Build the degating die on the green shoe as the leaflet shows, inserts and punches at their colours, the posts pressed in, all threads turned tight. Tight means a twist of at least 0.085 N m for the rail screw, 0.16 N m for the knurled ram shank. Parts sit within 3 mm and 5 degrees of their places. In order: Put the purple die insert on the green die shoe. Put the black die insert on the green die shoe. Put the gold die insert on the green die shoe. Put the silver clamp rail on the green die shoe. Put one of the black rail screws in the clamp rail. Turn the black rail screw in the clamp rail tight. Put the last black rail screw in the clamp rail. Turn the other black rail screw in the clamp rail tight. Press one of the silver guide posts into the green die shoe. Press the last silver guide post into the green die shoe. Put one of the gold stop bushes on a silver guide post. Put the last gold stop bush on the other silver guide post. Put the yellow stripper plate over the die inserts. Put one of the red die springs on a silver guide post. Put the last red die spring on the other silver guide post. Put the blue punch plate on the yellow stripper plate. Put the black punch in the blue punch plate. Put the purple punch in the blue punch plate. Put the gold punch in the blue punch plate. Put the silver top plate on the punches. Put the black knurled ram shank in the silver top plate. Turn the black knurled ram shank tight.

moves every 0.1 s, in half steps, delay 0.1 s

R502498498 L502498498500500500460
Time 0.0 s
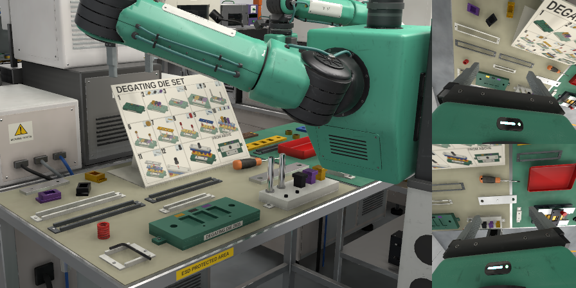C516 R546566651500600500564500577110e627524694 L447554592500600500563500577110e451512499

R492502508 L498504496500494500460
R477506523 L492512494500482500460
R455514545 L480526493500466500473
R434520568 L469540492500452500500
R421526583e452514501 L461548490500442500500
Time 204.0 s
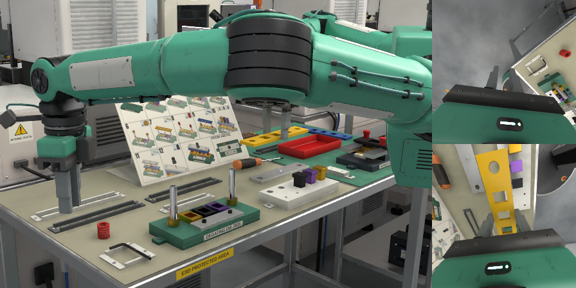C516 R536594590500600500570501428048e577530676 L439592462501600500517500599025e515523411

R422498400e397496412
R418496401e406500409
R418496403e416502407
R418498405498502500500e424502400
R418498407
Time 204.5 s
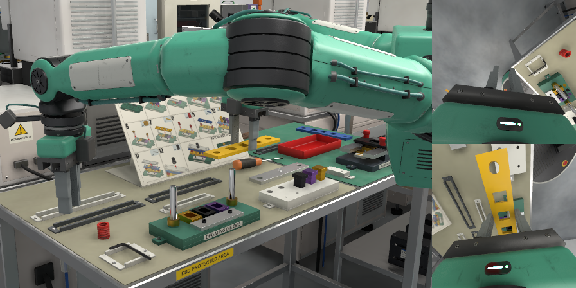C516 R513594564500600500569500428048e550529652 L439592462501600500517500599025e516523411

R420500409
R429506416
R439512425
R457520448
R481524477
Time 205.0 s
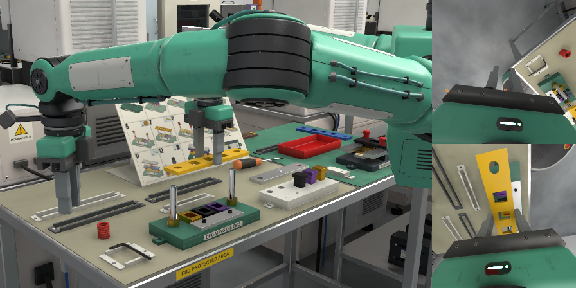C516 R494597542500600500569500428048e535532627 L439592462501600500517500599025e516522411

R498522496
R504514502
R504506500
hold
R502496500
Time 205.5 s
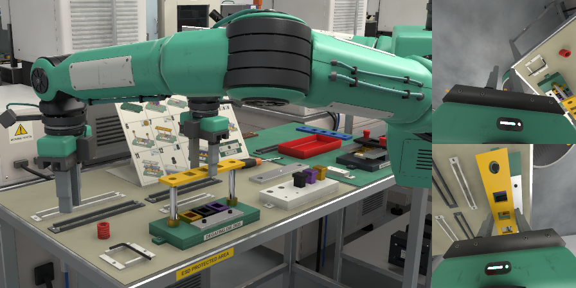C516 R492602541500600499569500428048e534535623 L439592462501600500517500599025e516522411

hold
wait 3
R504494504
R504494506
hold
hold
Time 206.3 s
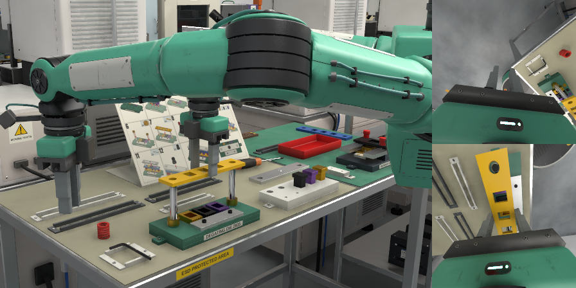C516 R492602541500600499569500428048e534535624 L439592462501600500517500599025e516522411

hold
R504504500500500502500
R504512500
R504518500
R502522500
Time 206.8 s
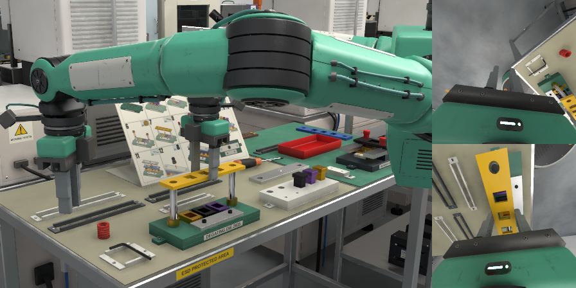C516 R492604541499600500569500428048e534536624 L439592462501600500517500599025e516522411

R504536500
R504548502
R502556502
R502554502
R502538502
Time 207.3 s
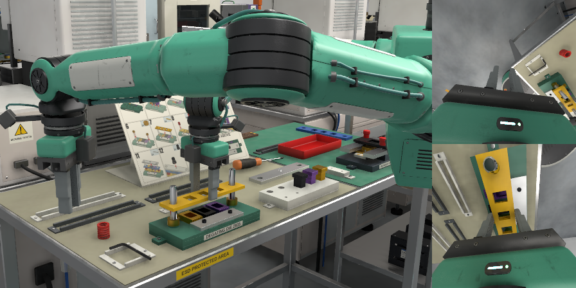C516 R492618541499600500569500428048e533542623 L439592462501600500517500599025e516522411

R504522500
R504506500
hold
R502496502
hold
hold
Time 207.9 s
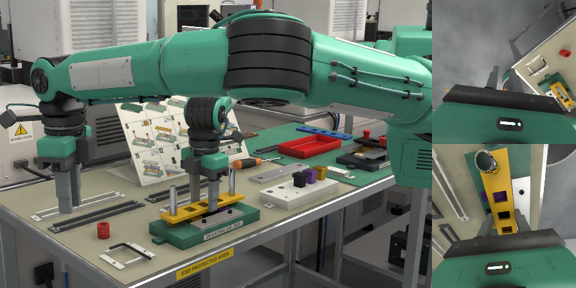C516 R492623541499600500569500428048e533546622 L439592462501600500517500599025e516522411

hold
R504500502500502500510 L503504518500498502517
R504496502500502500508 L502512538500496502500
R504480502500500500500 L502524562500492500500
R502460502 L501534584500490500500
R502440502 L502540598500488500500
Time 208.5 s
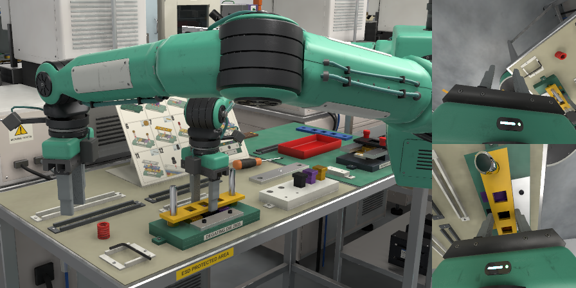C516 R493622541499600500569500427048e533546623 L439595470501600500513500599042e513523415

R504428504 L502542604500486502500e456508573
R509422512e507454514 L502542606500486502500e457512579
R513424521 L502542606500488502500e459516581
R522428537 L502544606502488502500e461520584
R531434552 L500542604502486502500
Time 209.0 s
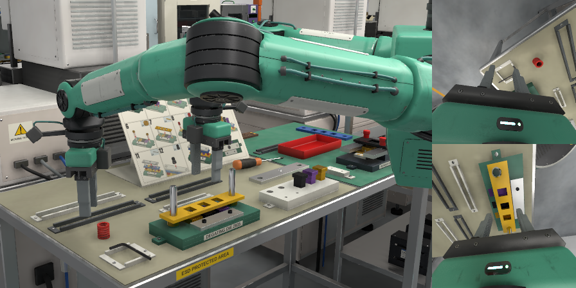C516 R494603543499600500569501427056e535535626 L439607497500600500501500600042e502526433

R542446570 L502538598500488500500
R549462585 L501534588500490502500
R556478595 L502526566500492502500
R560490601 L502516540
R562496602 L503506518502498500500
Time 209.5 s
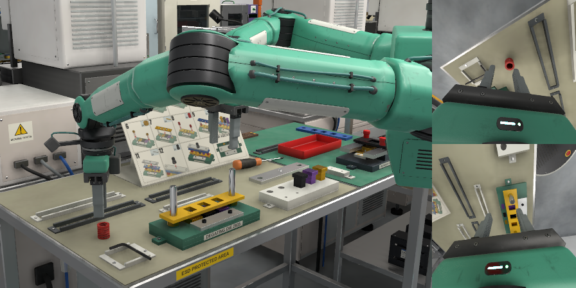C516 R505591563499600499569501427056e546528646 L439618521500600500491500600042e495531453

R562500602e579504589
R560500605502500498500e585502583 L502496500
R560498605e593506581
R560500605e601510576
R560500603
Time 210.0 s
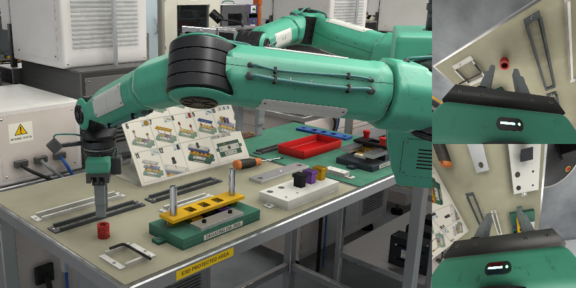C516 R522591591499600500568500427056e569529670 L439619524500600501490499599042e495532455

R558500597
R551498585
R538498562
R524498541
R511498517
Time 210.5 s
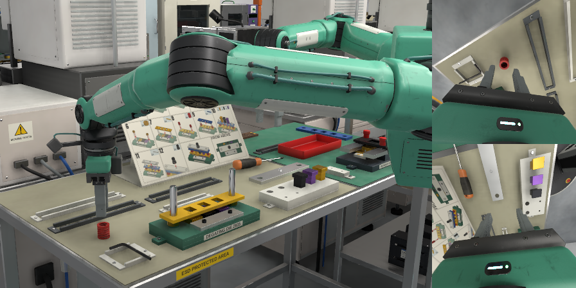C516 R536591615499600499568500427056e597533685 L439619524500600501490499599042e495532455

hold
R500498498
hold
hold
hold
R502498496
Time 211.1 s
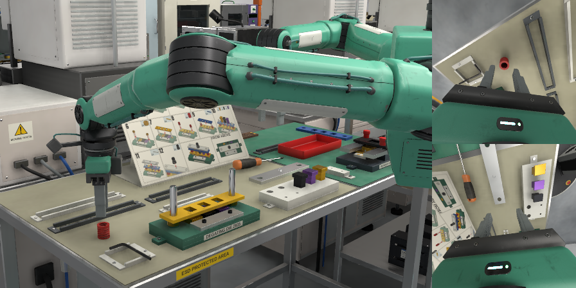C516 R537591617500600500568500427056e599534686 L439619524500600501490500599042e495532455

hold
R500498496
hold
hold
hold
L502516500
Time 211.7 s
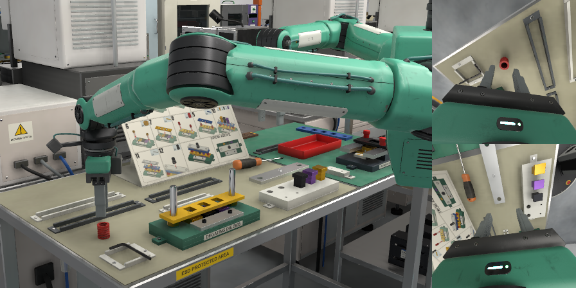C516 R537591617500600500568500427056e599534685 L439619524500600501490499599042e495532455

L504534500498500500500
L504544500
L502542500
L502532498e495518516
L502522498
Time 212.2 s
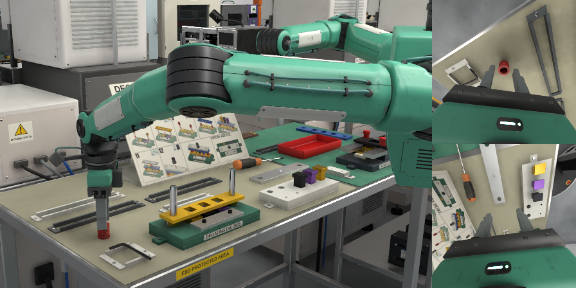C516 R537591617500600500568500427056e599534685 L439627524500600499490501599042e494537457

L502510500
hold
hold
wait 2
L502496498500500502460
hold
